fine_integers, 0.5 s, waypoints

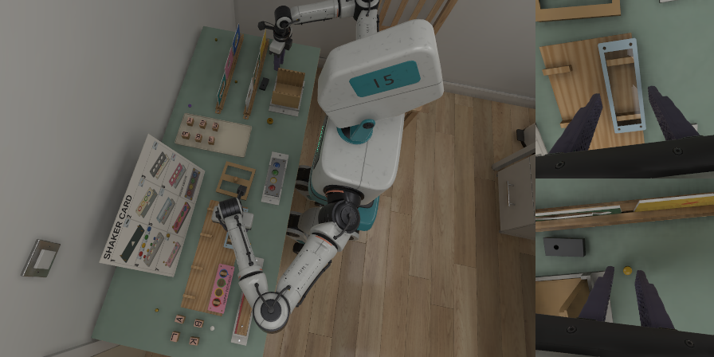R 380 -465 44, 0 0 -100, -18 -98 0, 32. L 356 290 55, 1 0 -100, -100 -6 -1, 70. Base. Camera 223 479 1191, 5 -33 -94, -97 -25 3
38038,-46545,4424,31274,-2890,-43,3242,35572,29046,5455,-22797,21574,-81,6986,0,0,0

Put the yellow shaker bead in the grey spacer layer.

37750,-47033,2012,31271,-2892,-31,3242,35566,29042,5452,-22795,21574,-80,6986,-11,5,-1
